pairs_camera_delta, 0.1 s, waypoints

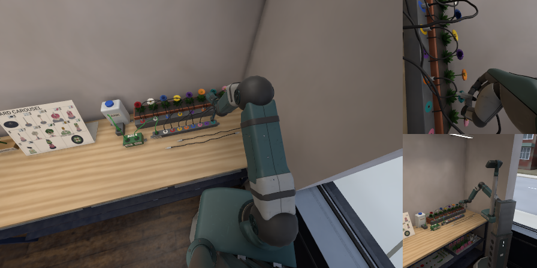R 83 -226 967, 30 -12 94, -66 -74 12, 2, tips 17 34 106, 19 57 108, 6 45 63. Base. Head 10 57. Camera 893, 0 -54 -84

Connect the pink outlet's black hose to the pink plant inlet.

position x=+52 y=-24 z=+25 rotation rx=+2.5 ry=+8.3 rz=-6.5 grip=-1 thumb thumb_x=+2 thumb_y=+14 thumb_z=-8 index index_x=+3 index_y=-14 index_z=-8 middle middle_x=+0 middle_y=+0 middle_z=+0 | base forward=+0 left=+0 turn_left=+0.0
